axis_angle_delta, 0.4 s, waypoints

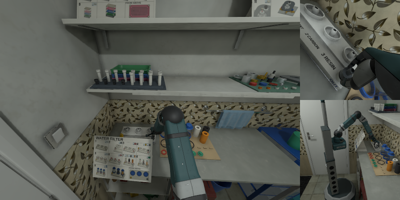R 641 -52 72, 0 0 -100, 99 -12 0, 21, tips 15 22 124, 15 71 125, 7 45 70. Base. Camera 27 149 847, 83 -23 -50, -27 -96 0

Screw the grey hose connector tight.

position: 0.0 0.0 0.0; rotation: 0.04 -0.47 -0.88 0.2; gripper: 1.4; thumb: -2.0 0.6 0.0; index: 1.8 -0.5 0.0; middle: 0.0 0.0 0.0
base: 0.0 0.0 0.0
